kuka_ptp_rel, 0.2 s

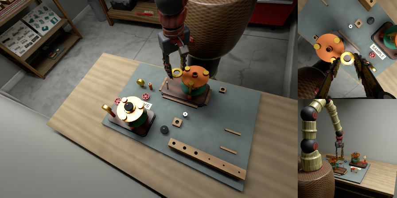R joints -18 8 41 104 2 29 130, 462 144 203, -3 0 -100, 92 -40 -3, 46. Torso joints 401. Base. Camera 753 421 668, -22 -47 -85, -72 67 -19

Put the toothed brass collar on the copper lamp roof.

PTP_REL {A1 -3.46, A2 -1.54, A3 -0.53, A4 1.35, A5 2.12, A6 1.98, A7 -0.77}
GRIP(38.3)
